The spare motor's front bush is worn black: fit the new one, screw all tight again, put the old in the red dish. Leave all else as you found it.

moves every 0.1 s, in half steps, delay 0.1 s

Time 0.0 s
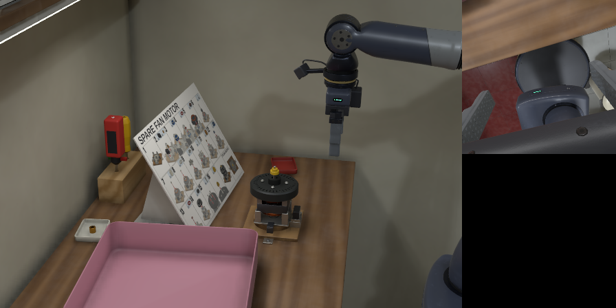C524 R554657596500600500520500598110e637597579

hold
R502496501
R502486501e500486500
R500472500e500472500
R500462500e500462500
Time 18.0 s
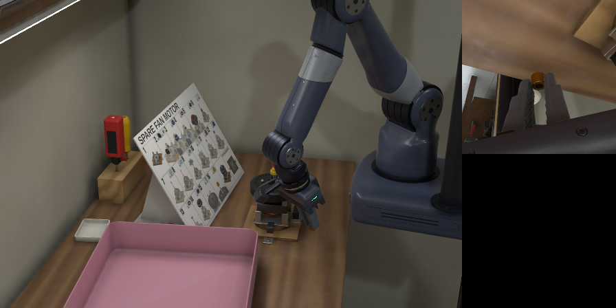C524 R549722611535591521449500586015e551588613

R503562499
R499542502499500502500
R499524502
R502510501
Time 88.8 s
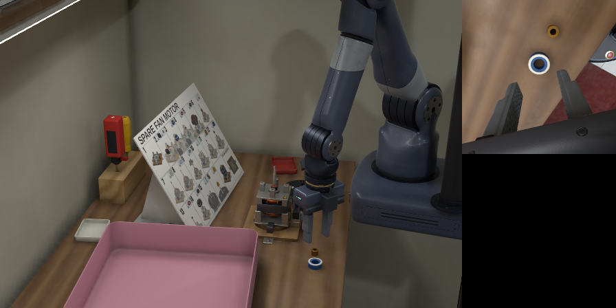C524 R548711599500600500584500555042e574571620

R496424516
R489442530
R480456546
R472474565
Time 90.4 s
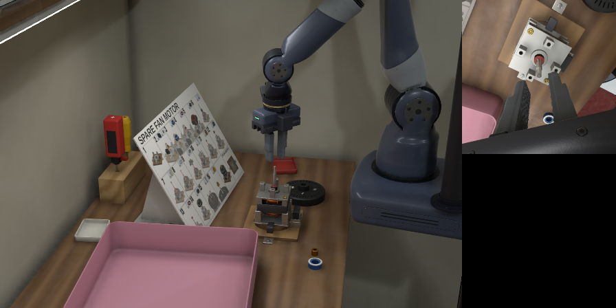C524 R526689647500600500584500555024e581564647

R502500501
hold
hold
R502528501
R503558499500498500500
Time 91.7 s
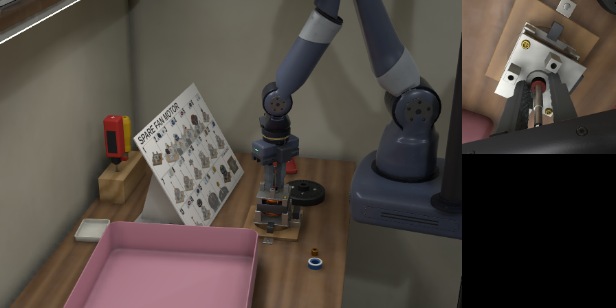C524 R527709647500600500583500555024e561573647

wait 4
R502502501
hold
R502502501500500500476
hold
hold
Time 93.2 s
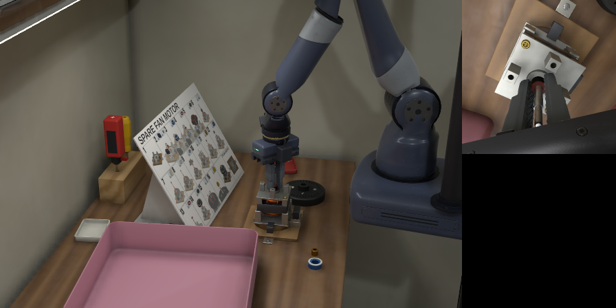C524 R527707646500600500583500555015e564571647

R502436501
R502416501
R504406502
R505414507
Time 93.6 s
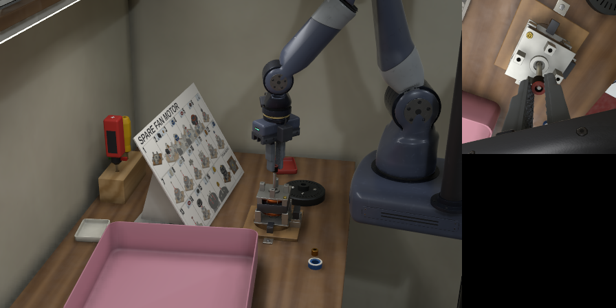C524 R527687647500600500583500555015e580564647

R503436515
R504468531
R503500549
R504532565
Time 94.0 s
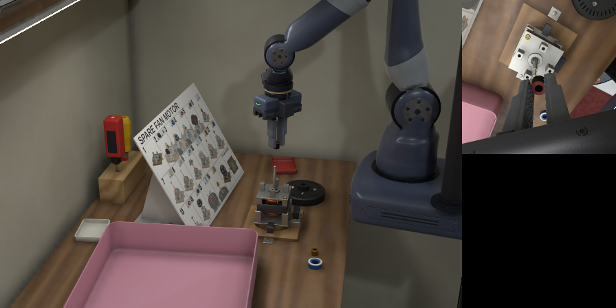C524 R527682653500600500583500555015e587563649

R504552577
R505560584
R508562588
R508564588
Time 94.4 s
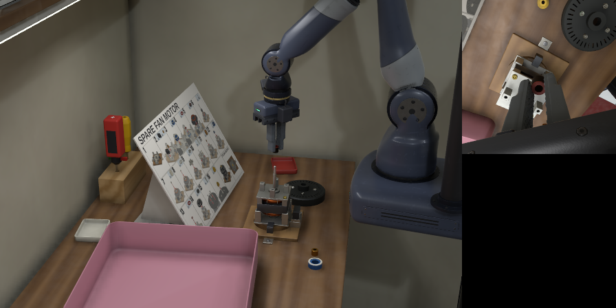C524 R528694670500600499583500555015e576566656

R508566588
R507562585
R506562587
R507564585
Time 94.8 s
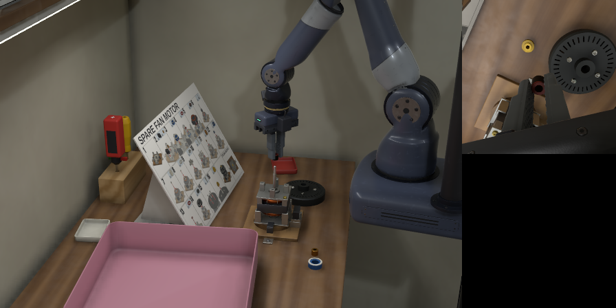C524 R530708689500600499583500555015e565574670

R506568582
R505572568
R503578549
R502570526
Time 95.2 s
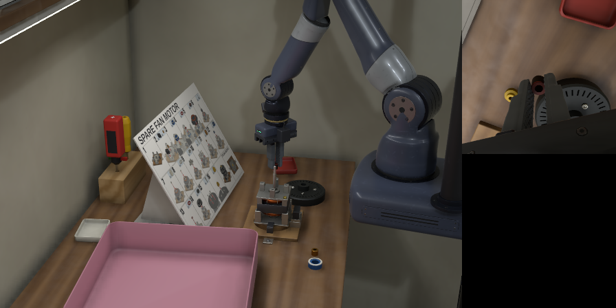C524 R531724703500600499583500555015e556586685

R503558511
R501536503
R500522500
R500508500
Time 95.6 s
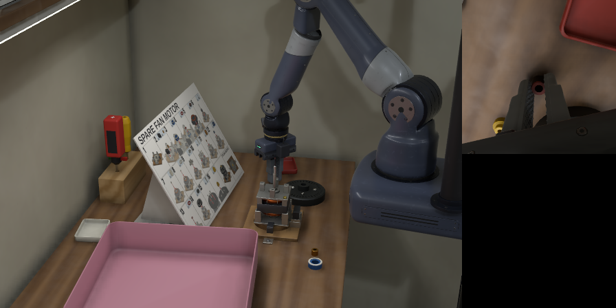C524 R531733705500600500583500555015e551593689

hold
hold
R503502499500500500510
R503502499500500500509
hold
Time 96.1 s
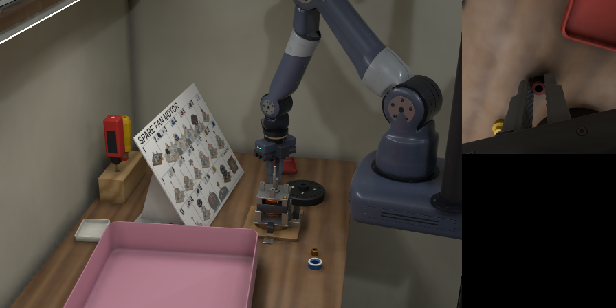C524 R531733705500600500583500556024e551593690

hold
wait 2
R500470500
R501440498500500500503
R506420494
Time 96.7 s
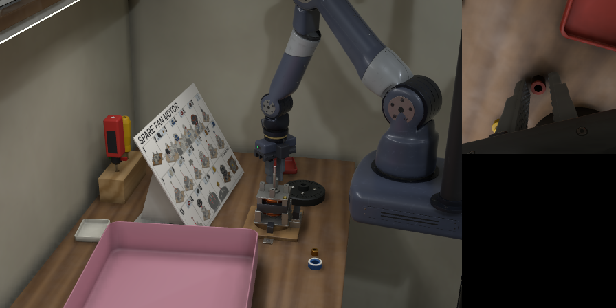C524 R531729705500600500583500555024e554588687

R511418483
R521432464
R534454445
R544474426
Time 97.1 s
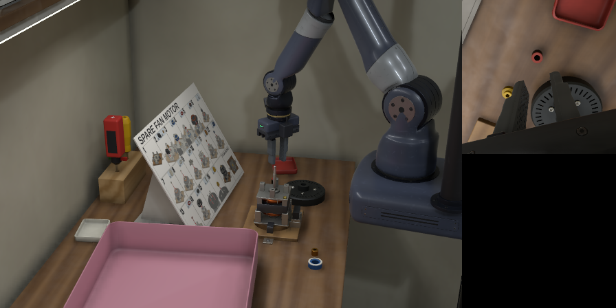C524 R534714699500600500583500555027e564577677

R550486414
R552490410
R553492408
R553492408
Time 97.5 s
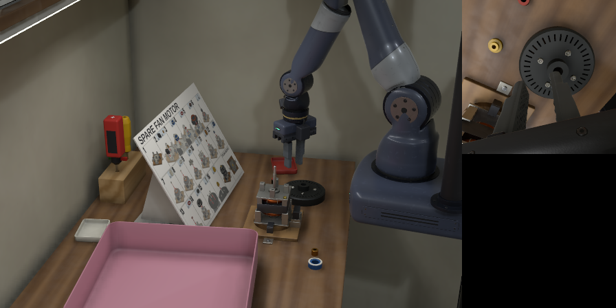C524 R545710681500600500583500555027e569571666

R551492405
R539490401
R525490398
R508490396
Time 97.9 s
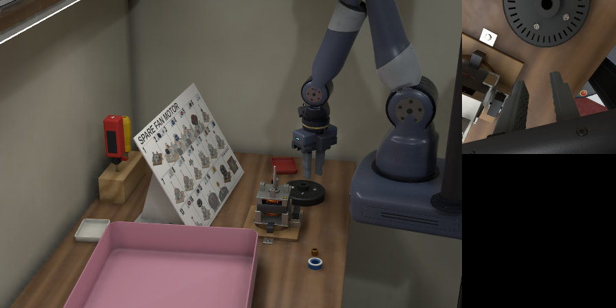C524 R555708657500600501583500555027e574567653

R494492395
R486492393
R486490395
R486490395
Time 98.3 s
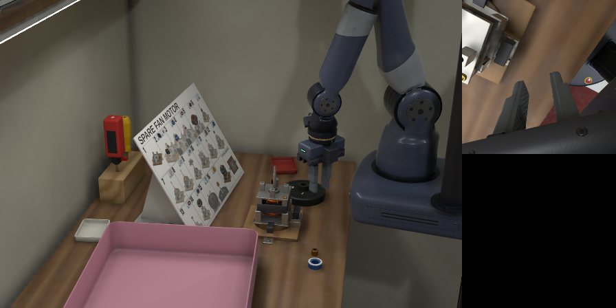C524 R553706635500600501583500555027e576566640

R486492395
R483504407
R487520425
R490544450
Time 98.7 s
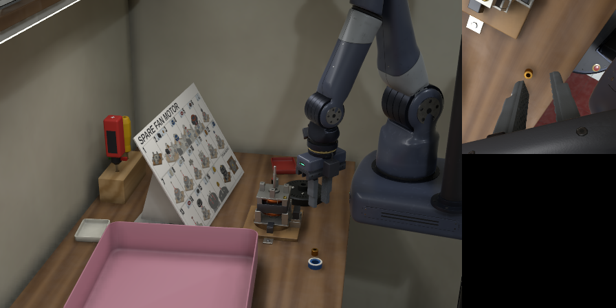C524 R550707617500600501583500555027e574569629

R493554474
R496536491
hold
R502498501
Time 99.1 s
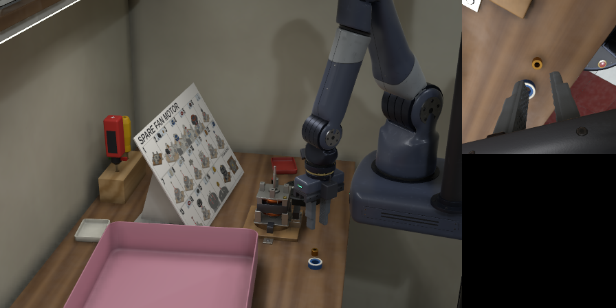C524 R549715611500600500583500555027e566574622

hold
R498498499500498500500
R490494497500486500500
R485492494500474500500
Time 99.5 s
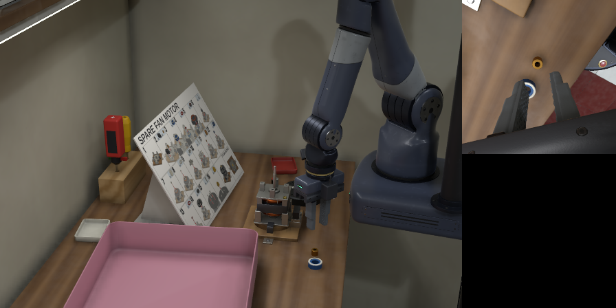C524 R549715611500600500582500557027e567574622

R492508498500468500500
R504528502500466500500
R509538505500466500500
R509540505500466500500
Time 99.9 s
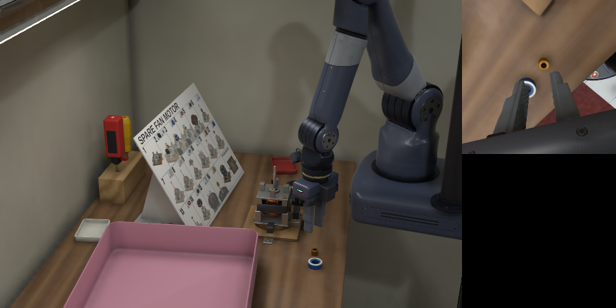C524 R548718611500600500566500575027e562577619

R507544504500470500500
R505546503499478502500
R502546501
R501538503
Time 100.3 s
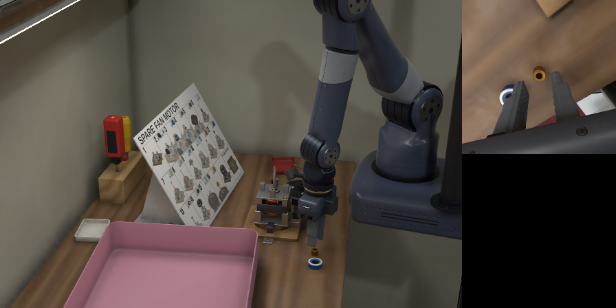C524 R549728611500600500550500586027e553586614

R501524503500500500500
hold
hold
R502498501500500500473
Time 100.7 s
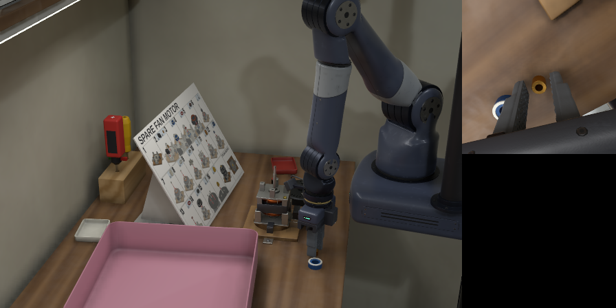C524 R549732611500600500550500587027e551589612

hold
hold
hold
hold
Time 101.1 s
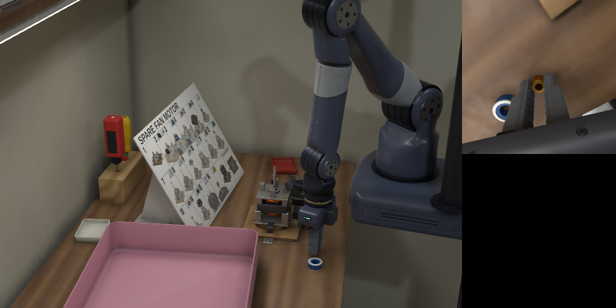C524 R549732611500600500550500587014e551589612

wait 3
R502474501
R502444501
R501416503
R501402503
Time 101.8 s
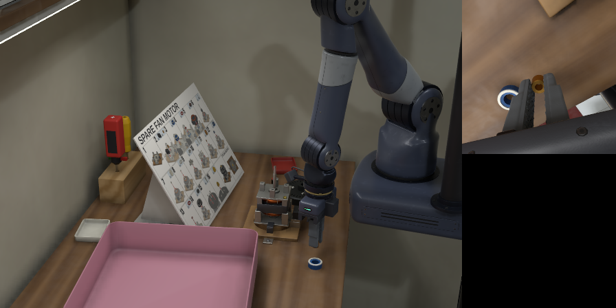C524 R549719611500600500550500587014e560579618

R502400505498504499500
R498404508498508499500
R489420521501512498500
R479434536501518498500
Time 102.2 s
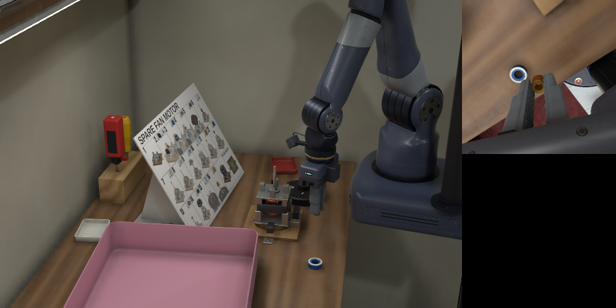C524 R548701613500600500555500584014e580566632

R466450556500524500500
R454462573500528500500
R449468584502530501500
R445468586502532501500
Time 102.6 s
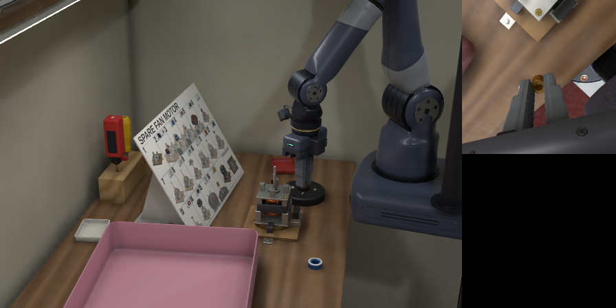C524 R539692627500600499570500571014e585563641

R445468586502530501500
R451472580502526501500
R461480565502518501500
R474486545502510501500
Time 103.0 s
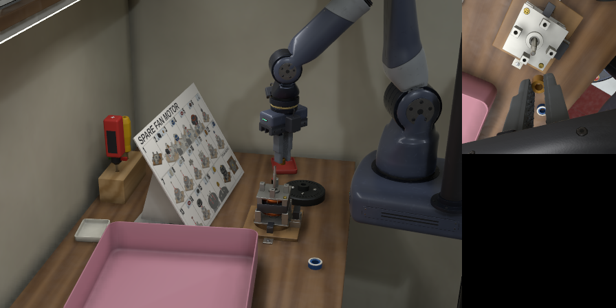C524 R529686644500600499582500557014e584563646

R486492522
R496498507500502500500
hold
R500500500500500500500
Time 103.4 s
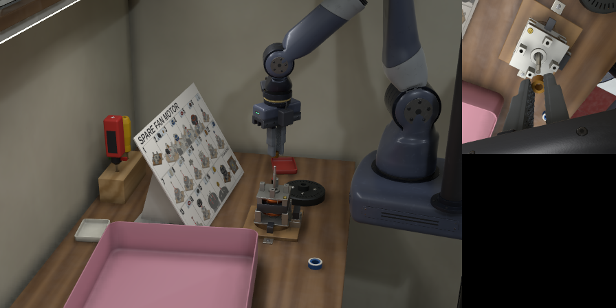C524 R527685647500600500584500555014e584563647

R500504500
R500524500
R502546501
R502548501
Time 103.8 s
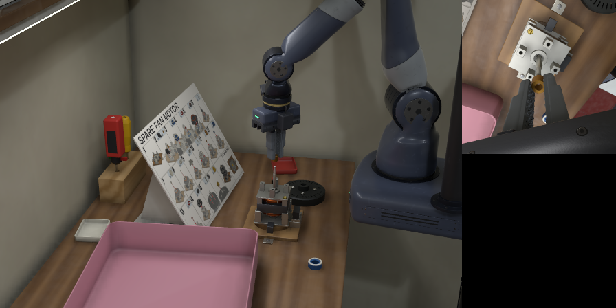C524 R527691646500600500584500555014e579565647

R499538502
R499524502
R502512501
R502504501
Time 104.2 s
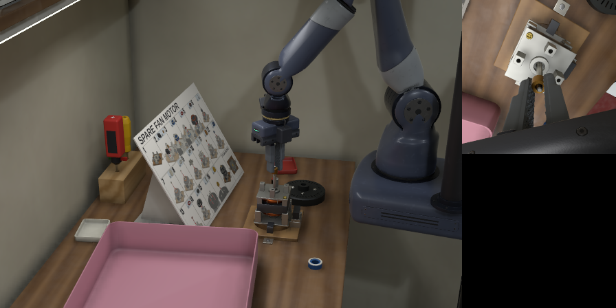C524 R527696647500600500584500555014e574567647

R502506501
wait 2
R502500501
R502496501
R502494501
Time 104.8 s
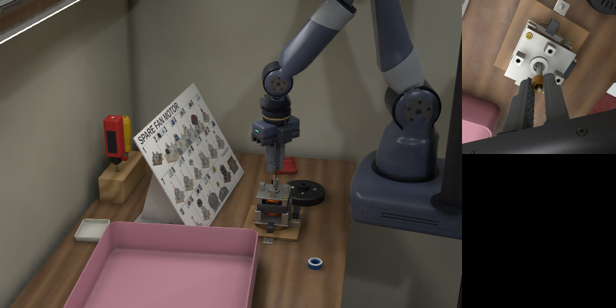C524 R527696647500600500584500555014e574567647

hold
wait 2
R502502501
R502506501
R502506501
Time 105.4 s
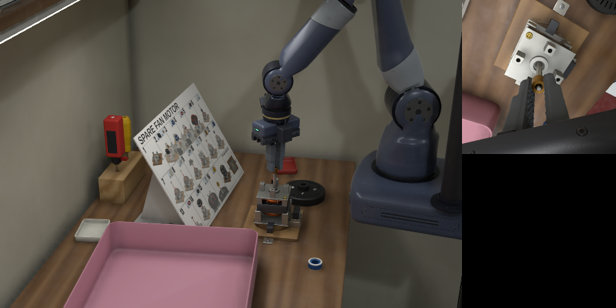C524 R527696647500600500584500555014e574567647

R502504501
hold
hold
hold
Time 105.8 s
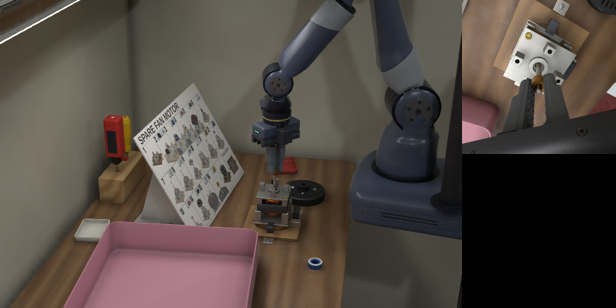C524 R527697647500600500584500555014e573567647

R500524500
R500546500
R500548500
R502534501
R502518501
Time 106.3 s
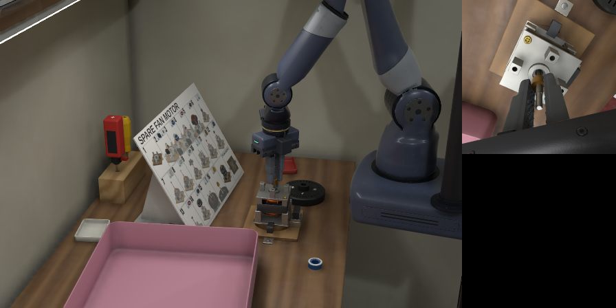C524 R527705646500600500584500555014e564571647

R502508501
hold
hold
R500500500
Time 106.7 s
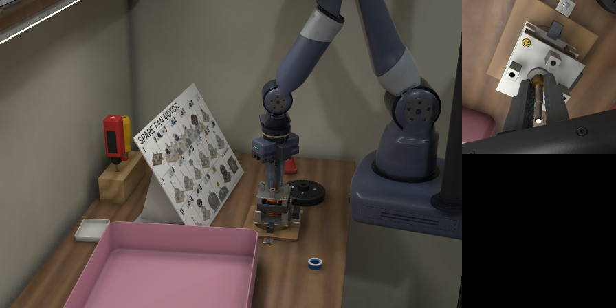C524 R527707646500600500584500555014e563572647

hold
R502504501
hold
R502506501
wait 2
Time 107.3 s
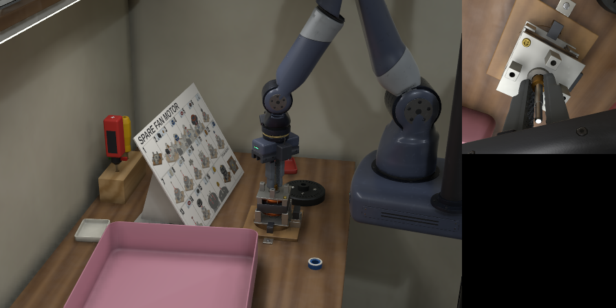C524 R527707646500600500584500555014e563572647

R502500501
R502496501
R502494501
hold
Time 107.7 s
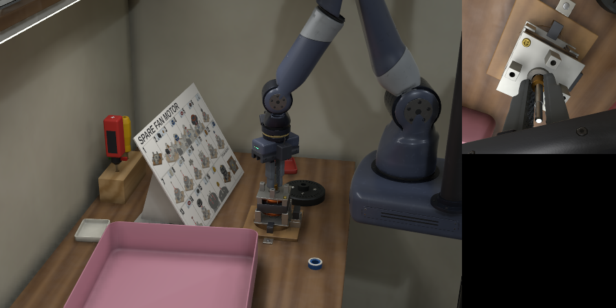C524 R527707646500600500584500555014e564571647

hold
hold
R499502502
R499504502
hold
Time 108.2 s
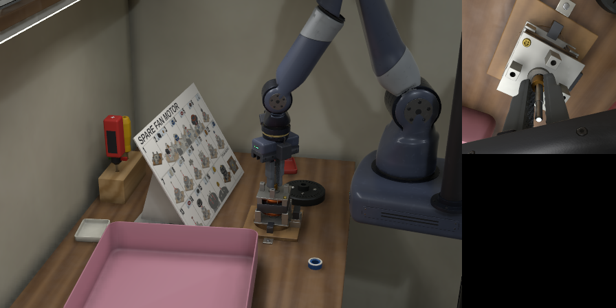C524 R526707646500600500584500555014e563572647

hold
R502502501
hold
R502504501
R502506501
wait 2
R502500501
R502496501
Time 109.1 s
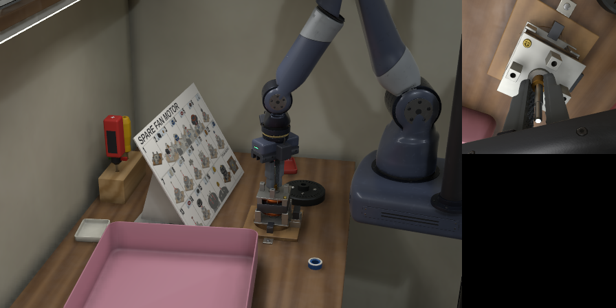C524 R527707646500600500584500555014e563572647

hold
R502496501
hold
hold
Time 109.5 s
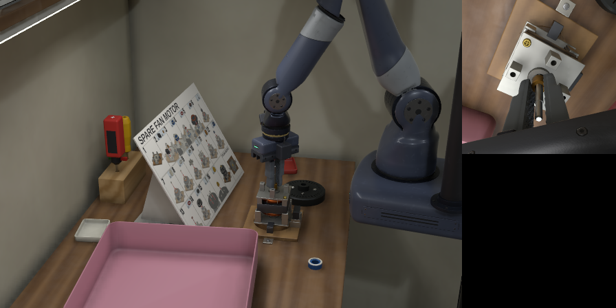C524 R527707646500600500584500555014e564571647

R502502501
R502504501
hold
hold
R502500501
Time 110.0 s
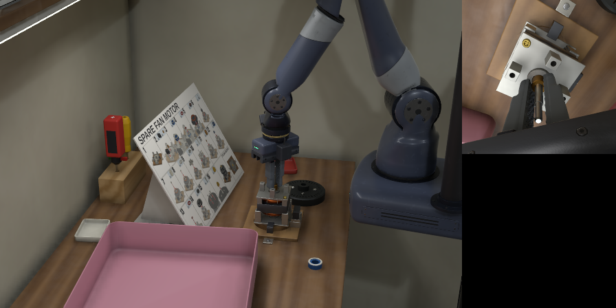C524 R527707646500600500584500555014e563572647

hold
R500502500
R500504500
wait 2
R502500501
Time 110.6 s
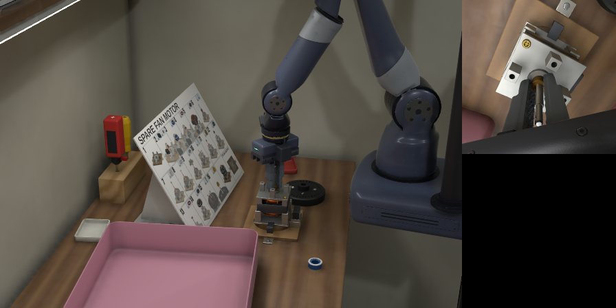C524 R527708646500600500584500555014e562572647

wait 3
R502502501
R500504500500500500512
hold
hold
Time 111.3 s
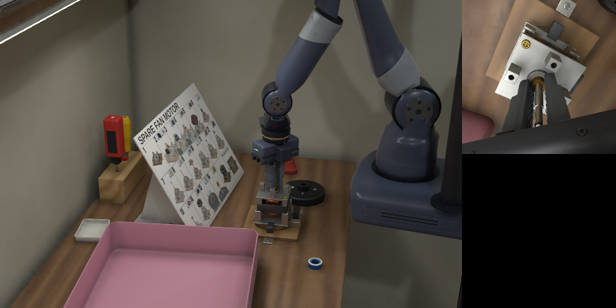C524 R526709646500600500584500555026e561573647

hold
hold
hold
R502472501
R502442501
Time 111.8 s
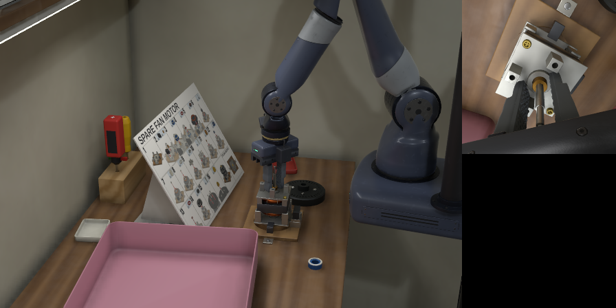C524 R526707646500600500584500555026e564571647

R504420500
R504410502500498500497
R503414506500496500500
R503430511500492500500
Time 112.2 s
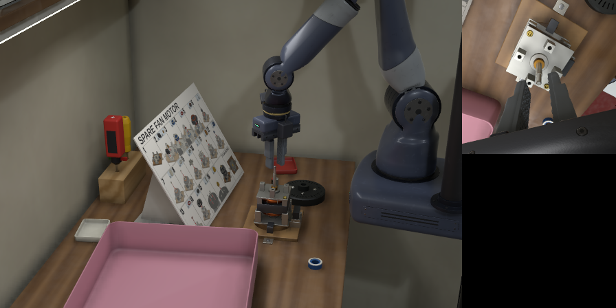C524 R527687647500600500582500557023e581564647

R501456523500490500500
R503486538501488498500
R505516555501482498500
R505538568500476500500
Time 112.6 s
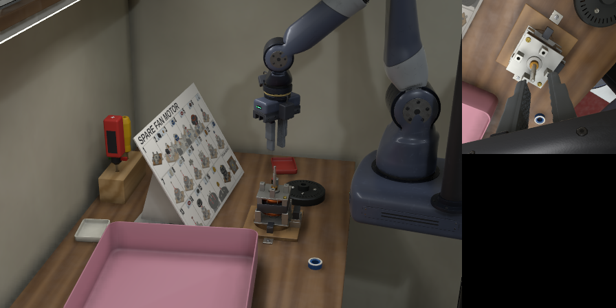C524 R527686656500600500575500566023e585563649

R505552575500472500500
R506556578500470500500
R507556576502468501500
R506556578502466501500
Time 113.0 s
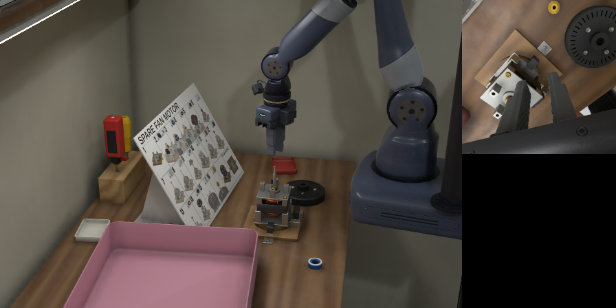C524 R528696671500600500561500580023e574567657

R506556578502466501500
R506556578502466501500
R508556579502468501500
R507558581500470500500
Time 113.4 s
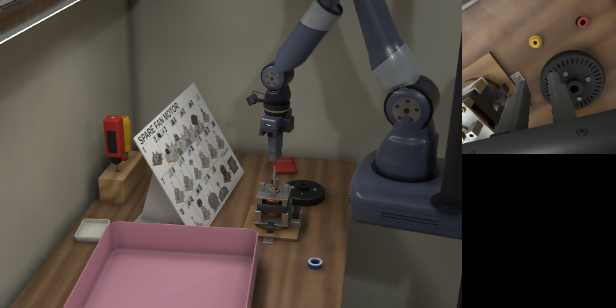C524 R530709688500600500539500592023e564574670

R506556578500472500500
R505550571503476499500
R505538555503482499500
R504526536502490501500
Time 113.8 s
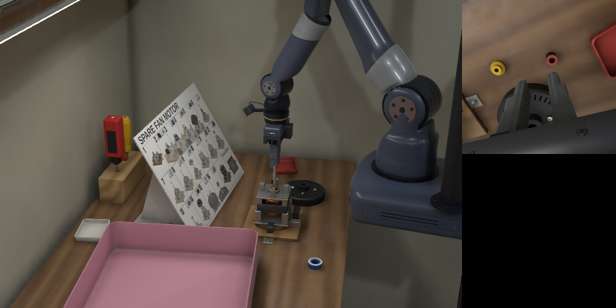C524 R531720702501600500522500598023e558583682

R503512520
hold
R500498500500500500500
hold
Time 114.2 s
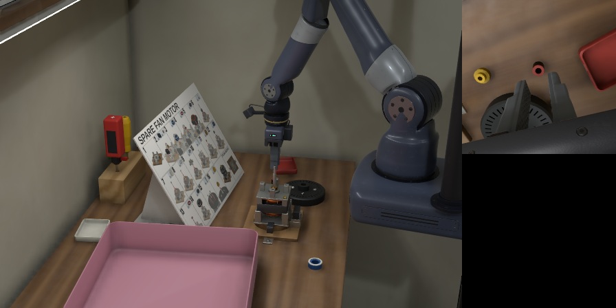C524 R531721705500600500520500598023e558584685

hold
R503500499
hold
R502512501
R500534500
R500544500
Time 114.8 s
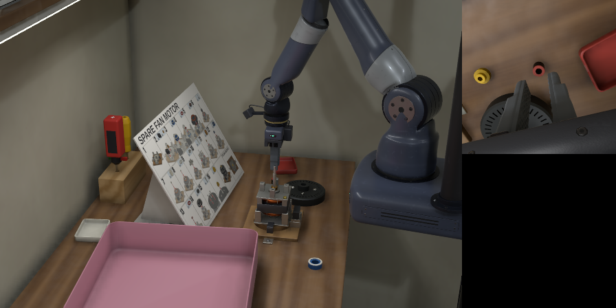C524 R531725705500600500520500598023e556587686

R500540500
R502526501
hold
hold
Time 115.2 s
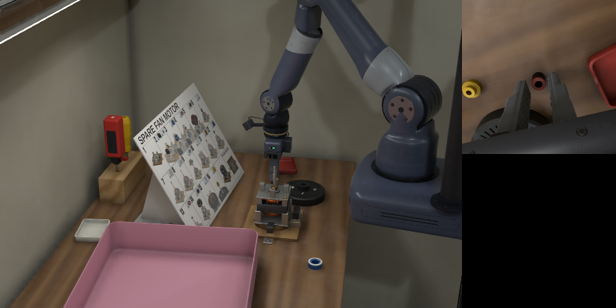C524 R531731705500600500520500598023e552591689

hold
R501500498
hold
R501500498
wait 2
R503500499
R503500499500500500497
hold
